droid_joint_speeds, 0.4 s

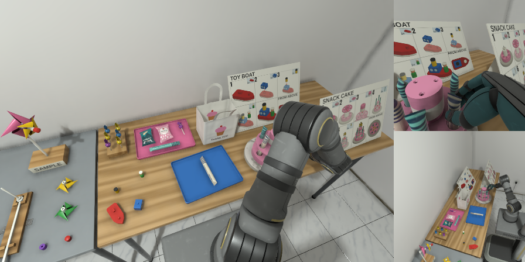R joints 43 42 -34 109 -74 -59 105, 347 -388 150, 58 36 -73, 53 -85 0, 15, tips 13 24 104, 18 51 105, 4 51 105. Torso joints 563. Base. Camera 13 132 773, 63 -22 -75, -33 -94 0

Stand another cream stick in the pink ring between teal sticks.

[0.00, 0.00, 0.00, 0.00, 0.00, 0.00, 0.00, 0.77, 0.001, -0.018, 0.004, 0.001, 0.013, 0.001, 0.000, 0.011, 0.000, 0.000, 0.000, 0.000, 0.000]
